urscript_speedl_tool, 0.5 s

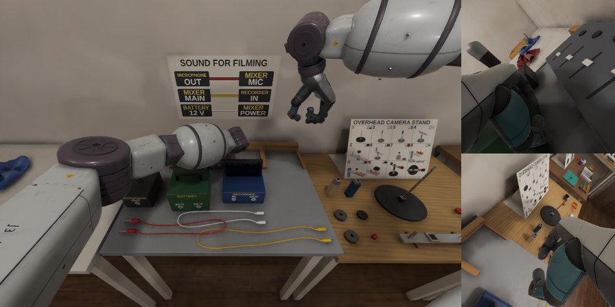R 236 305 520, -25 97 -2, 96 25 6, 10, tips 24 37 133, 26 80 136, 9 54 93. L -149 591 555, -27 95 -15, 96 26 -5, 10, tips 24 -36 133, 26 -80 135, 8 -54 93. Base. Head -18 40. Camera 639, 0 65 76, 100 0 0

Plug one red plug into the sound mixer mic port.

speedl(in_tool([0.000, 0.000, 0.000, 0.00, 0.00, 0.00]), a=5) # right
rq_move(234) # right
set_thumb([0.000, 0.000, 0.000]) # right
set_index([0.000, 0.000, 0.000]) # right
set_middle([0.000, 0.000, 0.000]) # right
speedl(in_tool([0.001, -0.027, -0.077, 0.00, 0.00, 0.00]), a=5) # left
rq_move(233) # left
set_thumb([0.000, 0.000, 0.000]) # left
set_index([0.000, 0.000, 0.000]) # left
set_middle([0.000, 0.000, 0.000]) # left
set_base([0.000, 0.000, 0.000])
set_head([0.00, 0.00])
